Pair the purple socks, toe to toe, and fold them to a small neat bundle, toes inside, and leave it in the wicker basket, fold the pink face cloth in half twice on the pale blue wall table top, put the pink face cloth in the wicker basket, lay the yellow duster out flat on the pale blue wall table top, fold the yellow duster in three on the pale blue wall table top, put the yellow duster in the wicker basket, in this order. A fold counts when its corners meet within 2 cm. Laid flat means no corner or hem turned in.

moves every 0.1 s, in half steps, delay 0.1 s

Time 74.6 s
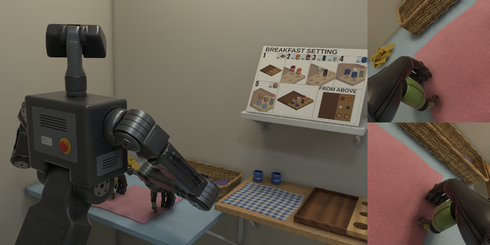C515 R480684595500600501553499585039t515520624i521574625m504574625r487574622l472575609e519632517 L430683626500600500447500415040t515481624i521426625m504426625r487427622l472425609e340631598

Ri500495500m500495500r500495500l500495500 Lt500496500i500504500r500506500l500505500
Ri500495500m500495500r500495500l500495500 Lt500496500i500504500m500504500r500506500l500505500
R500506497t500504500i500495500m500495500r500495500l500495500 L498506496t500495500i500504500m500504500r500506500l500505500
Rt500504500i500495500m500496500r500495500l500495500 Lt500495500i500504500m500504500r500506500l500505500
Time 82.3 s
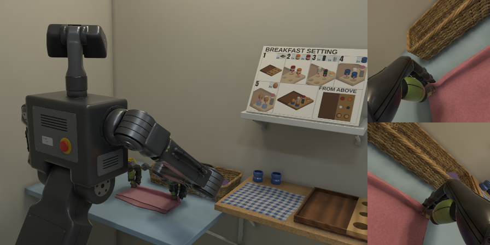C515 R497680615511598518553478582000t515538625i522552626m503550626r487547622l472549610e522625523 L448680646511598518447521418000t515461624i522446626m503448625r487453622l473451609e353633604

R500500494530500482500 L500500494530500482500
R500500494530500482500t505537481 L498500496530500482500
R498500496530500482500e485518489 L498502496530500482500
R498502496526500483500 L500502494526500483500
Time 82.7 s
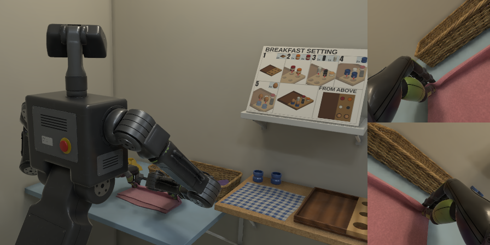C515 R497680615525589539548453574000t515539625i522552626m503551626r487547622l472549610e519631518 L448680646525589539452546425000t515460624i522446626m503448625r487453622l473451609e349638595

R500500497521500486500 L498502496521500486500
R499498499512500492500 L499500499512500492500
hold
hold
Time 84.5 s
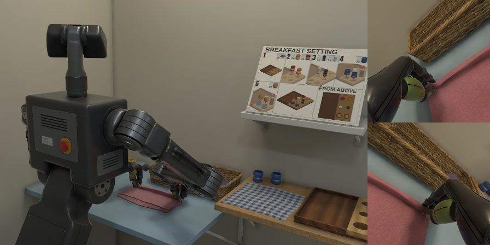C515 R498680617509599514554483582000t515539625i522552626m503551626r487547622l472549610e522625525 L450680648509598515446517417000t515460624i522446626m503448625r487453622l473451609e355633605

R505498507468498520500 L506498508468500520500
R505498507471500517500 L506496505471500517500
R504498504477500514500 L504496504477498514500
R501498501488500508500 L501496501488498508500
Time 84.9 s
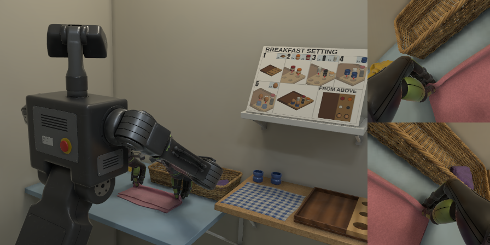C515 R499681618495600492554509584000t515539625i522552626m503550625r487547622l472549610e522620531 L451681649495600492446491417000t515460624i522447626m503448625r487453622l473451609e363629612

hold
R500496497
R500496497500500500500 L500498497500500500500
hold
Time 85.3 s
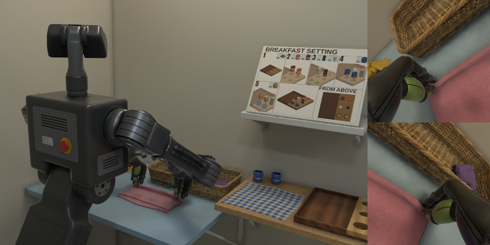C515 R499681618493599488554514583000t515539625i522552626m503550625r487547622l472549610e522619533 L451680649493599489446487417000t515460624i522447626m503448625r487453622l473451609e366629613

hold
R501498499
hold
hold
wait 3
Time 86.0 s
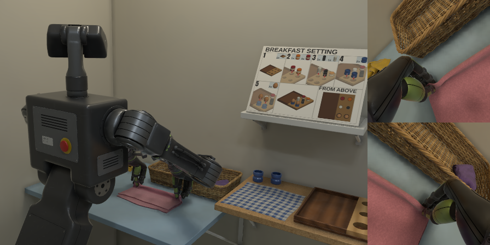C515 R499681618493599488554514583000t515539625i522552626m503550625r487547622l472549610e522619533 L451681649493599489446487417000t515460624i522447626m503448625r487453622l473451609e366629613

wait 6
R501496499 L500494500
R501492501t503528487i498484493m501496497r499505501l499505501 L501490501t503474488i498514494m501504497r500495501l498495501
R503480503t501503497i499506500m501511500r499513501l497515502 L503480503t501498497i499494500m501489500r499486501l497484502
R501468501t500481500i500519500m501520500r500524501l499526500 L501470501500502500500t500519500i499480500m501482500r499475502l500473500e501484514
R501458496501494501500t501477500i501522499m501523500r501522500l500523499 L489456503500510500500t500524500i499478499m501479500r500478500
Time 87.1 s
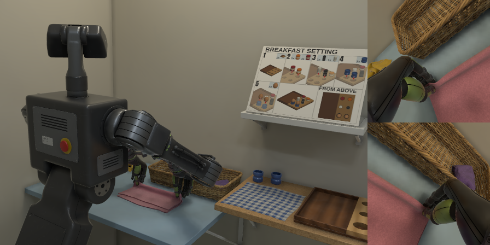C515 R499679619493599488554514583000t514539624i520554626m503553625r487552623l471555611e522619534 L451679650493599489446487417000t515460624i522445626m503445625r487448622l471445610e366628614

R498454490503486500500t501477501i501518499m500517500r501513499l503515498e522476493 L476450505501518499500t500524501i499481498m500485500r501487499l502488499
R495468485504480498500t500490500i500510499r501508498l502507499 L463462505501526496500t500511500i500492499m500491500r501492498l501494499
R493488480504474498500t500498500m500503500r500505499 L452480502501534496500t500502500i500498500
R492498479504472498500i500501500 L446488502503536494500m500499500
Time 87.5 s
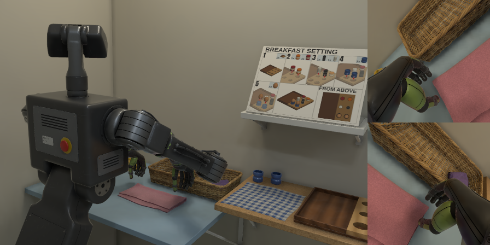C515 R499671617494599490546512588045t515516625i521576625m504577625r488574622l472578609e526614532 L446670651493599490436488424046t515484624i521422625m504424625r487426622l472423610e359622617

R492498479506472500500 L448490504503536494500i500501500
R493500478506472500500 L448490504501538496500i500501500
R495500476506472500500 L448490504501538496500
R493500478504472501500 L448490507503536494500
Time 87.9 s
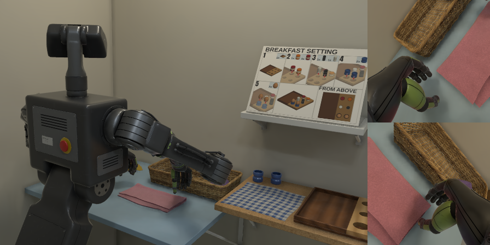C515 R497671613497600493523508597046t515517625i521577625m504577625r487577622l472579609e531614524 L433668653494600494415492449045t515483624i521423625m504423625r487423622l472421609e342613616

R493500478504472501500 L446490505504536496500
R495498479506474500500 L446490505503536497500
R495498479506472500500 L448490504501536496500
R495500479506468500500 L449492505501536496500
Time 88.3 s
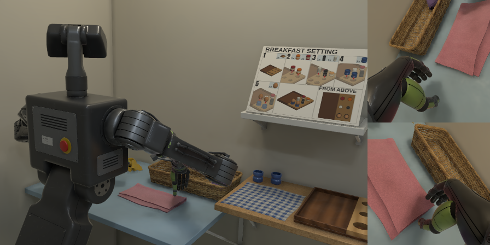C515 R496671609498600496505505600046t515517625i521577625m504577625r487577622l472579609e533613520 L423667655496600497404495471045t515483624i521423625m504423625r487423622l472421609e335608615

R493500480506466500500 L451492504503536497500
R494500483507466501500e515480489 L459492503503530497500
R497500486507464501500 L469494501503522497500
R497500492506462503500 L479494500501516499500
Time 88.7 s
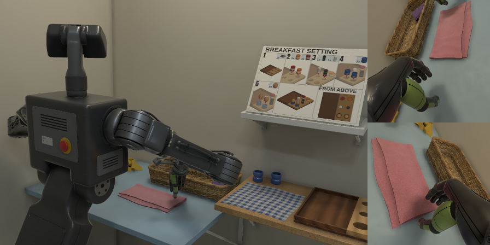C515 R494672605499600500480500598046t515517625i521577625m504577625r487577622l472579609e536609516 L413666656498600499400498496045t515483624i521423625m504423625r487423622l472421609e330604613

R497502494506464503500 L486494501500512500500
R496502496506464503500 L493498499500506500500
R497502497504462504500
R497500500504462504500
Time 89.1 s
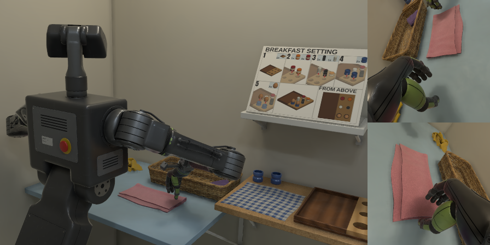C515 R493672605497600504450495586046t515517625i521577625m504577625r487577622l472579609e538605517 L409665657500600500400500506045t515483624i521423625m504423625r487423622l472421609e329603613

R497500500506462503500 L500496497
R497500500506462503500
R497504500504464504500
R497514500504466504500
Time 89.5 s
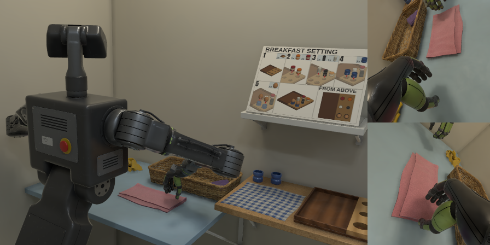C515 R493673605493600505430492571046t515517625i521577625m504577625r487577622l472579609e537606519 L409665657500600500400500505045t515483624i521423625m504423625r487423622l472421609e329603613

R499526499506470503500
R499532499504482501500
R500534497
R500522497
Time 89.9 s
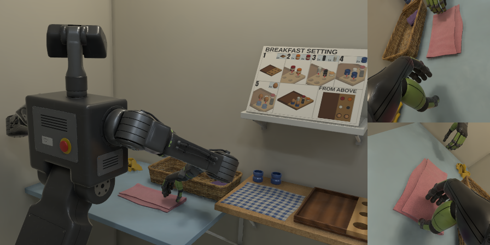C515 R492678606490599507417488555045t515517625i521577625m504577625r487577622l472579609e533611522 L409665657499600500400500505045t515483624i521423625m504423625r487423622l472421609e329603613

hold
R500498497500500500500
hold
R501498499
R506504500
R509508502500502500500
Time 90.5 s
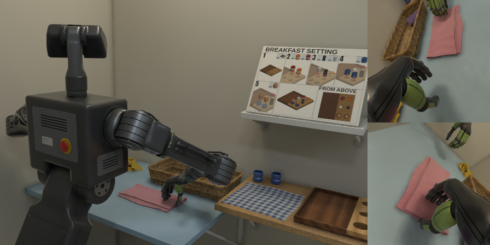C515 R492681606490599506417488554045t515517625i521577625m504577625r487577622l472579609e532613522 L409665657499600500400499505045t515483624i521423625m504423625r487423622l472421609e329603613

R509510502
R506508503
R503506500
R501504499501502499500
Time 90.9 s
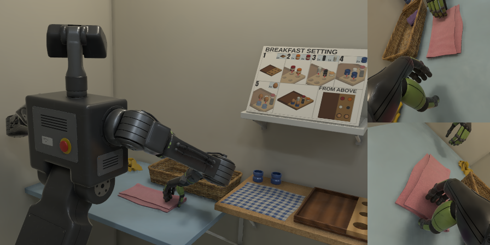C515 R493683606490599506417488555045t515517625i521577625m504577625r487577622l472579609e531614523 L409665657499600500400499505045t515483624i521423625m504423625r487423622l472421609e329603613

R500506497
hold
hold
hold
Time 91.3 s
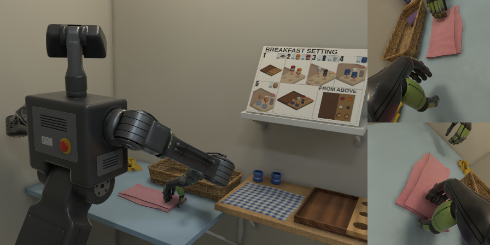C515 R494684607491599507418488556046t515516625i521577625m504577625r487577622l472579609e531614523 L409665657500600500400500505045t515483624i521423625m504423625r487423622l472421609e329603613

R501504496
R501504496
hold
Rt499501500
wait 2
Rt500505500i500495500m500495500r500495500l500496500
hold
Ri500495500m500495500r500495500l500496500
Rt500505500i500495500m500495500r500495500l500496500
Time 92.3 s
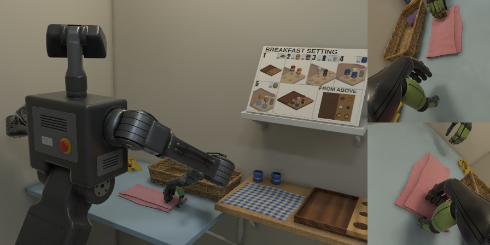C515 R494684607491599507418488556040t515518625i521573625m504574625r487574622l472576609e531614523 L409665657500600500400500505045t515483624i521423625m504423625r487423622l472421609e329603613

Ri500495500m500495500r500495500l500496500
Rt500505500i500495500m500495500r500495500l500495500
Rt500505500i500495500m500495500r500495500l500495500
Rt500506500i500495500m500495500r500495500l500495500
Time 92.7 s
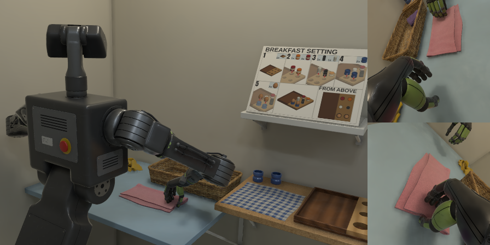C515 R494684607491599507418488556032t515521625i521568625m504569625r487568622l472571609e531614523 L409665657500600500400500505045t515483624i521423625m504423625r487423622l472421609e329603613

R500506497t500506500i500494500m500495500r500495500l500494500
Rt500506500i500494500m500494500r500495500l501494500
Rt499507500i500494500m500494500r500495500l501494500
Rt500507499i500493499m500494499r500495500l500494500
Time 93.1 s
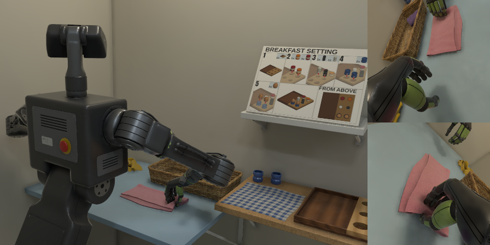C515 R494684607490599507418488556022t515526625i521563626m504563626r487562622l472564609e531614523 L409665657500600500400500505045t515483624i521423625m504423625r487423622l472421609e329603613

Rt500507499i500493499m500494499r500495500l500494500
R503504494t500507500i500493500m500494500r500495500l500494500
Ri500494500r500495500l500494500
R503506494t500507499i500493499m500494499r500495500l500494500
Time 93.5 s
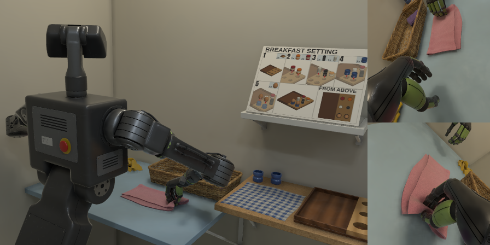C515 R493684607490599507418488556010t515532625i521557626m504558626r487556622l472557610e531614523 L409665657500600500400500505045t515483624i521423625m504423625r487423622l472421609e329603613

Rt500509499i500491498m500493499r500494500l500494500
Rt500506499i500496499m500498499r500495500
Rt502519494i499490496m500494497r500496500
Rt503533486i498482492m500489495
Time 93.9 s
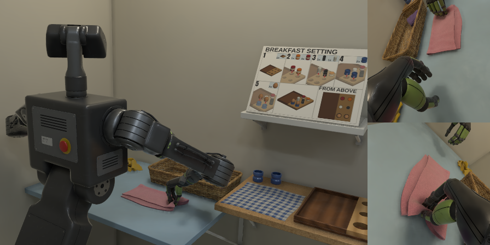C515 R493684607490599508418487556006t515534626i522553626m504555627r487549622l472550610e531615523 L409665657500600500400500505045t515483624i521423625m504423625r487423622l472421609e329603613

Rt505541480i497479490m501487494
Rm501488494
R503506494
hold
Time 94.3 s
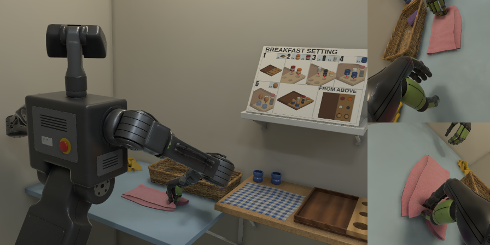C515 R493684607490599508418488556002t515536625i521552626m505554626r487547622l472549610e531614523 L409665657500600500400500505045t515483624i521423625m504423625r487423622l472421609e329603613

hold
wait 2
R494484497
R487462502497500497500
R479446511495500493500
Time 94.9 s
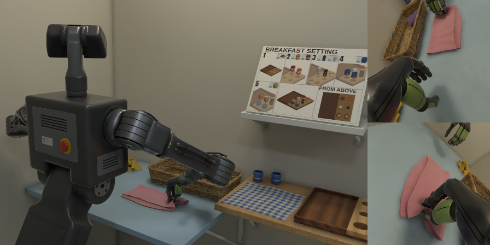C515 R493682607490599507418488556001t515537625i522552626m504554626r487547622l472549610e531614523 L409665657499600500400499505045t515483624i521423625m504423625r487423622l472421609e329603613

R470440516494500492500
R457438523492500490500
R446440532492498488500i496477489m500488494e486454563
R433448541489498485500
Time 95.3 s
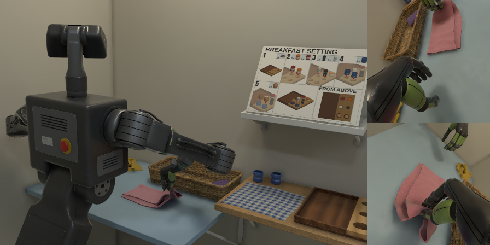C515 R485669612497600502417497556001t515537625i522552626m504554626r487547622l472549610e532607529 L409665657499600500400500505045t515483624i521423625m504423625r487423622l472421609e329603613

R424460547488500481500
R416480551486500479500t505539480
R416500551488498481500m503490495
R423520546489498482500
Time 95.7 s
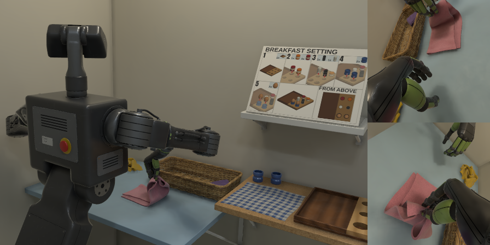C515 R469663624511599492418514555000t515537625i522552626m502552625r487547622l472549610e522598549 L409665657499600500400499505045t515483624i521423625m504423625r487423622l472421609e329603613

R434532540491500483500
R450538528494500486500m501489495
R466540520497498492500
R477540514497498494500
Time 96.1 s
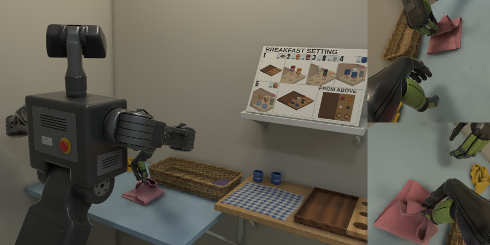C515 R456672633523596484420528552000t515538625i522552626m504553626r487547622l472549610e498600564 L409665657499600500400500505045t515483624i521423625m504423625r487423622l472421609e329603613

R481538509498500496500
R483534506498500496500
R487528505
R493514502501500499500
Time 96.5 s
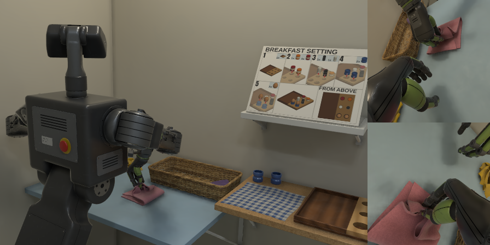C515 R452680635525595482420531552000t515538625i522552626m504553626r487547622l472549610e487604567 L409665657499600500400499505045t515483624i521423625m504423625r487423622l472421609e329603613

hold
R501498496
hold
hold
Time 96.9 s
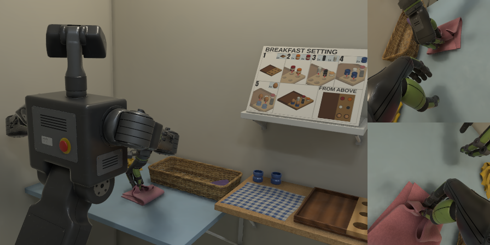C515 R452680635526595482420531552000t515538625i522552626m504553626r487547622l472549610e486604567 L409665657499600500400499505045t515483624i521423625m504423625r487423622l472421609e329603613

hold
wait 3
R498484496
R493474499501498499500
R487480505500498494500
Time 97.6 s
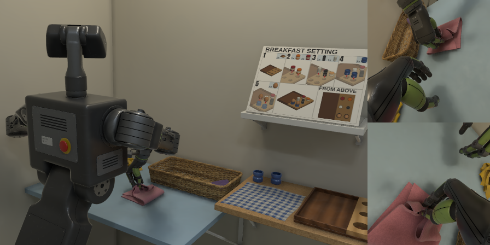C515 R451678635526595483420531552000t515538625i522552626m504553626r487547622l472549610e487604567 L409665657500600500400500505045t515483624i521423625m504423625r487423622l472421609e329603613

R483494506495500493500
R489510503495500493500
R496518499495500493500
R500512497
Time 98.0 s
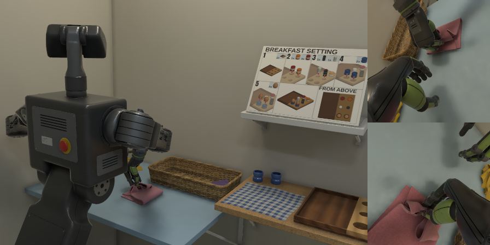C515 R449679637530593480422536550000t515538625i522552626m504552626r487547622l472549610e480602569 L409665657500600500400500505045t515483624i521423625m504423625r487423622l472421609e329603613

hold
hold
R501498496501500499500
hold
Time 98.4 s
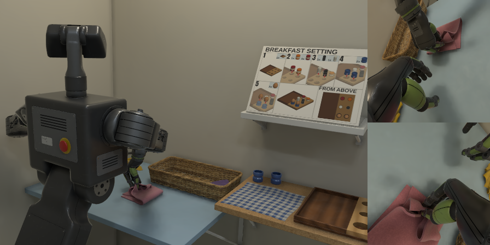C515 R449680637531593479422538550000t515538625i522552626m504552626r487547622l472549610e476603569 L409665657499600500400499505045t515483624i521423625m504423625r487423622l472421609e329603613

R500496494
hold
hold
hold
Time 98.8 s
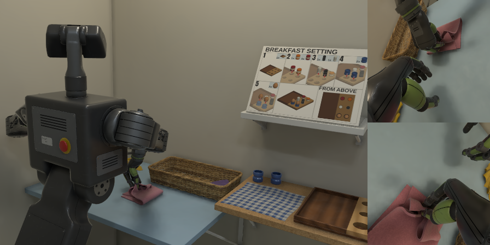C515 R449680637532593479422538550000t515538625i522552626m504552626r487547622l472549610e476603569 L409665657500600500400500505045t515483624i521423625m504423625r487423622l472421609e329603613

R500496497501500501500t504534483i497481491m500492495r500503500l499503500 Lt500505500i500495500m500495500r500495500l500495500
R497496497t501513494i498498498m500505499r499511501l498512501
R496494499503500503500t500489499i499517500m500514500r499521501l499524501
R496494499t500478500i500521500m501519500r500523500l501525500
R497494497501500501500t501475500i500520499m500516499r501515499l502516499
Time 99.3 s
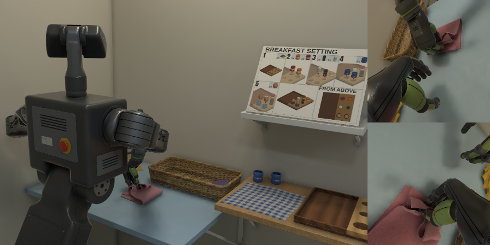C515 R448680637531593481422536551011t515535624i521561626m504562625r486562623l470566611e477603569 L409665657500600500400500505054t515488624i521419625m504418625r487418622l472416609e329603613

R497494497500500503500t500485500i500512499m500512500r501509499l502508499
R499492499502500504500t500496500i500505499r501506499l501504499
R497488497504500504500i500501500
R496472499508500510500
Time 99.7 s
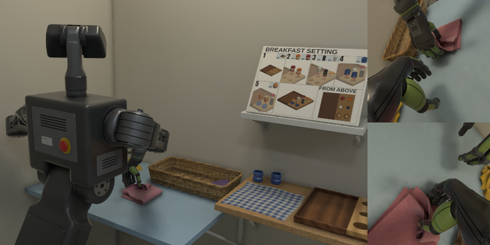C515 R447678638528594482421533551046t515516624i521577625m504577625r488576621l473579609e479603569 L409665657500600500400500505055t515488624i521419625m504418625r487418622l472416609e329603613

R500456497509502517500
R513446485512508519500
R531448469515514519500
R556464451512522514500
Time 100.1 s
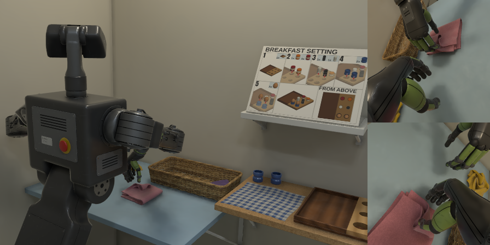C515 R448670637517598489420520557045t515516625i521577625m504577625r488577621l473579609e491602566 L409665657500600500400500505055t515488624i521419625m504418625r487418622l472416609e329603613

R574482437508530510500
R580490430506532508500
R579490428505532507500e593492425
R579490428505532507500
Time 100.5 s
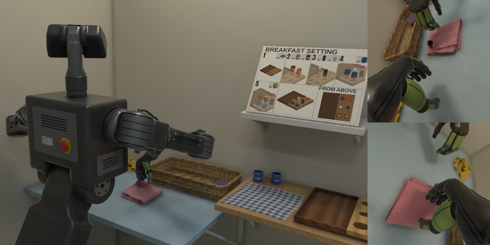C515 R464666623508599494434510574045t515516625i521577625m504577625r488577621l473579609e517602551 L409665657500600500400500505055t515488624i521419625m504418625r487418622l472416609e329603613

R580490430506532505500
R580490430504532504500
R580488433504532504500
R580490433506534505500 L504500496500504500500
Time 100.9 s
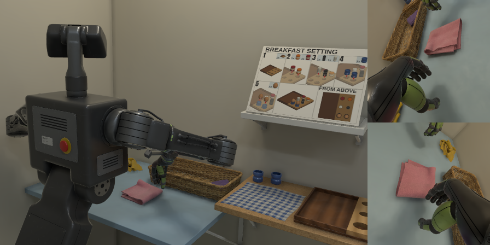C515 R483663606503600498457503590045t515516625i521577625m504577625r488577621l473579609e537601525 L409665657500600500400500505055t515488624i521419625m504418625r487418622l472416609e329603613

R580490433504536504500 L508500497500506497500
R575490436502536504500 L514502497500510497500
R571490440500536503500e522486417 L520504493500514497500
R570490444500536500500e516482426 L524506492498518496500
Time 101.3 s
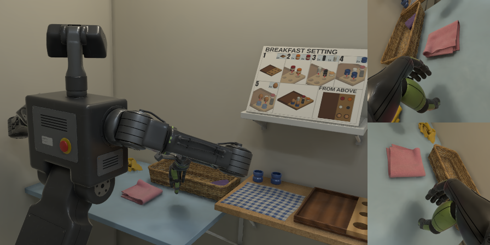C515 R497662594500600500480500598045t515516625i521577625m504577625r488577621l473579609e542601509 L411666656501600499401501512055t515488624i521419625m504418625r487418622l472416609e331605613

R567490445500536500500e511482429 L525508493500520494500
R565488446500536500500 L525510493500520494500
R565488446500536500500 L528508490500520494500
R564490445500536500500 L539508484500522494500
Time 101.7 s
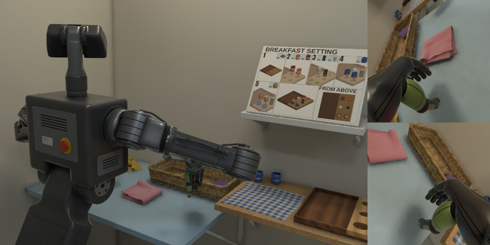C515 R512659582500600501508499600045t515516625i521577625m504577625r488577621l473579609e544597492 L417668655505600498404506526055t515488624i521419625m504418625r487418622l472416609e337609615

R560490449500534500500 L548510477498524493500
R545492463497524500500 L565510464498524490500
R526494478497514500500 L579510453497522489500e551526509
R512496490500506500500 L585510445494520489500e553524507
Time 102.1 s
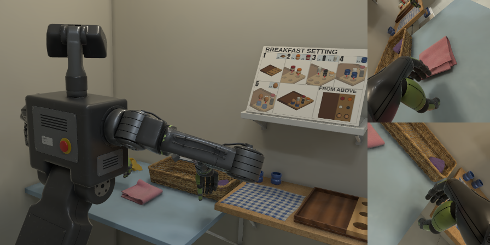C515 R523658572500600500529500596045t515516625i521577625m504577625r488577621l473579609e544592479 L430671648511599495410512543055t515488624i521419625m504418625r487418622l472416609e346615617

L582508445494516489500
L566518455497512492500
L547526467498508493500
L522534482498504496500
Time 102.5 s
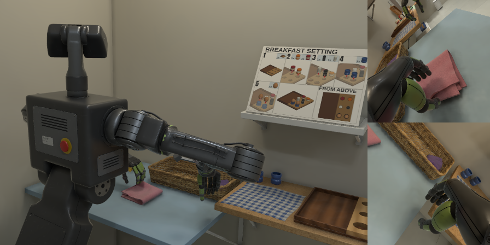C515 R525658571500600500531500595045t515516625i521577625m504577625r488577621l473579609e544592478 L446674637517598489417520552055t515488624i521418625m504418625r487418622l472416609e357620617

L505534494
L499520499
hold
hold
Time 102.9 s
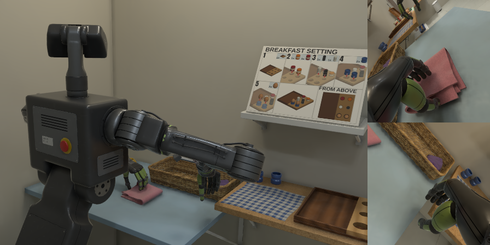C515 R524657571500600500530500595045t515516625i521577625m504577625r488577621l473579609e544592478 L448680635518598489418521553055t515488624i521418625m504418625r487418622l472416609e361624616

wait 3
R497498500 L497498500
R496498502
hold
R499498499
hold
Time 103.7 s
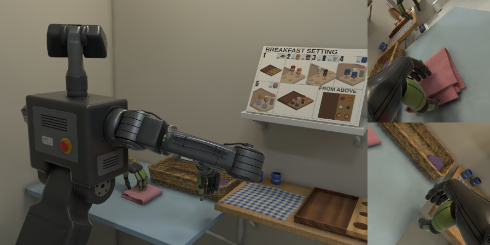C515 R524658572500600500530500595045t515516625i521577625m504577625r488577621l473579609e544592478 L448680636518598489418521553055t515488624i521418625m504418625r487418622l472416609e361624616

L497494497
L497478497
L496464502
L488476510500502500500
L481500515
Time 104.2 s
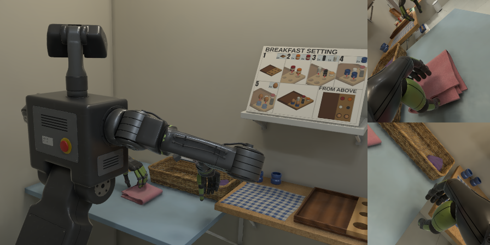C515 R524658572500600500530500595045t515516625i521577625m504577625r488577621l473579609e544592478 L448676636518598489418521553055t515488624i521418625m504418625r487418622l472416609e359622617

L484520512
L492528503501500501500
L499520499
hold
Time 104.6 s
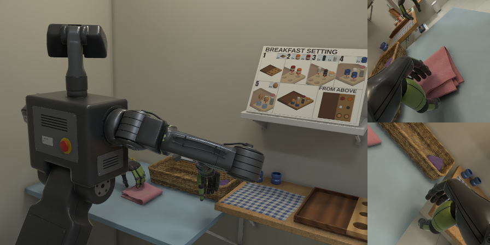C515 R524658572500600500530500595045t515516625i521577625m504577625r488577621l473579609e544592478 L445679638517598489418521554055t515488624i521418625m504418625r487418622l472416609e359623616

L499498499500500500500
hold
L499496499t500494500i500505500m500506500r500505500l500505500
L497486494499502499500m500510500
L495478487499506499500i500505500m500505500r500505500l500505500
